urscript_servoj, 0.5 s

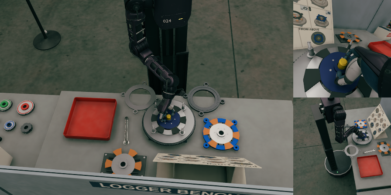R joints -9 5 -31 93 -43 -64 112, 385 -75 916, 37 23 -90, 52 -86 0, 23, tips 13 15 92, 14 65 92, 5 38 53, -9 35 48, -18 35 43. Torso joints 930. Base. Camera 1127 -199 2170, -58 2 -81, 13 99 -7
servoj([-0.1653, 0.0791, -0.5454, 1.6279, -0.7510, -1.1255, 1.9500])
rq_move(182)
set_thumb([0.013, 0.015, 0.092])
set_index([0.014, 0.065, 0.092])
set_middle([0.005, 0.038, 0.053])
set_ring([-0.009, 0.035, 0.048])
set_little([-0.018, 0.035, 0.043])
set_torso([0.930])
set_base([0.000, 0.000, 0.0000])

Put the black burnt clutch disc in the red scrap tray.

servoj([-0.1785, 0.0783, -0.5402, 1.7528, -0.7280, -1.2039, 1.8638])
rq_move(229)
set_thumb([0.017, 0.043, 0.078])
set_index([0.019, 0.038, 0.077])
set_ring([-0.009, 0.035, 0.047])
set_little([-0.018, 0.034, 0.043])
